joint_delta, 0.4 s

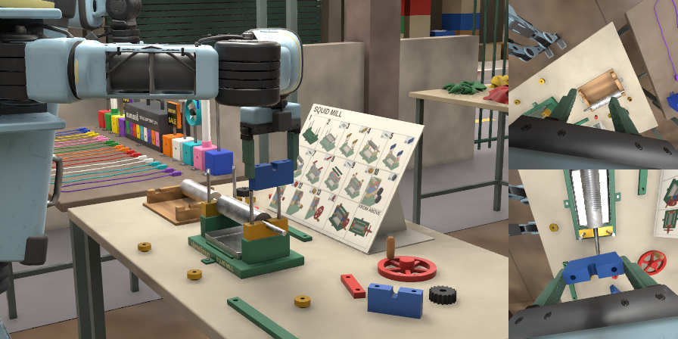R joints 99 38 -90 97 -92 89 -38, 481 -187 221, 0 0 -100, 99 12 0, 92. L joints 136 67 -118 113 104 -90 -1, 399 360 319, 0 0 -100, 69 72 0, 58. Torso joints 503. Base. Camera -226 -1389 544, 47 85 -23, 87 -49 -2

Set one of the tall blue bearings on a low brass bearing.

R509445507460512510571490 L500501500501500500500500 B500500500
